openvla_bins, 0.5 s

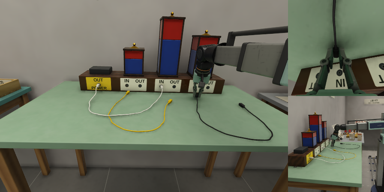R 286 -13 773, 5 77 63, -96 -14 23, 13. Camera 310, 3 -92 -39

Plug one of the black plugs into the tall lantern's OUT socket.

64 111 134 129 88 111 0
